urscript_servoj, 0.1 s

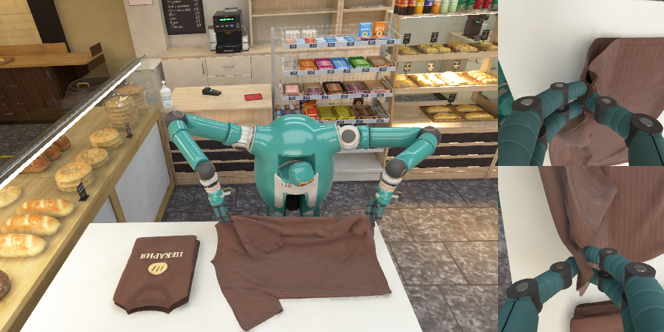R joints -37 121 38 122 119 -56 34, 335 -304 996, 7 26 -96, 100 -2 7, 0, tips 0 -7 146, 12 9 148, -12 7 147. L joints 47 94 -35 128 -76 74 48, 339 287 992, 6 -26 -96, 100 1 6, 0, tips 0 11 145, 12 -3 146, -12 -3 148. Torso joints 486. Base. Camera 1369 -116 1910, -84 -6 -54, -4 100 -5
servoj([-0.6512, 2.1137, 0.6644, 2.1305, 2.0838, -0.9716, 0.5968]) # right
rq_move(255) # right
set_thumb([0.000, -0.007, 0.146]) # right
set_index([0.012, 0.009, 0.148]) # right
set_middle([-0.012, 0.007, 0.147]) # right
servoj([0.8212, 1.6419, -0.6140, 2.2326, -1.3192, 1.2996, 0.8318]) # left
rq_move(255) # left
set_thumb([0.000, 0.011, 0.145]) # left
set_index([0.012, -0.003, 0.146]) # left
set_middle([-0.012, -0.003, 0.148]) # left
set_torso([0.486])
set_base([0.000, 0.000, 0.0000])

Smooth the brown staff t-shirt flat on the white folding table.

servoj([-0.6240, 2.1283, 0.7025, 2.0257, 2.1964, -1.0254, 0.5125]) # right
rq_move(254) # right
set_thumb([0.000, 0.023, 0.127]) # right
set_index([0.012, -0.016, 0.135]) # right
set_middle([-0.012, -0.016, 0.135]) # right
servoj([0.8952, 1.6064, -0.5817, 2.1296, -1.2588, 1.3683, 0.7858]) # left
set_thumb([0.000, -0.003, 0.139]) # left
set_index([0.012, 0.006, 0.142]) # left
set_middle([-0.012, 0.011, 0.141]) # left
set_base([0.000, 0.000, -0.0001])
